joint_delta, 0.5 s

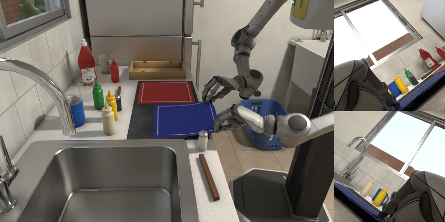R joints 33 10 -98 81 -66 -65 114, 440 192 945, 65 41 -64, 54 34 77, 0, tips 17 42 136, 26 55 136, 6 55 137, -11 51 132. L joints -32 10 11 98 -44 31 56, 395 398 945, 76 -10 -64, -63 9 -77, 0, tips 17 -40 136, 25 -52 135, 7 -53 136, -11 -52 132. Torso joints 923. Base. Camera 431 1155 1400, 16 -87 -47, -98 -18 0

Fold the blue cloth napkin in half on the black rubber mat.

R500500500499498500502501t502517494i497491496m499494496r500501500 L500501499500500499501500t502481494i498508497m500505498r500499500 B500500500
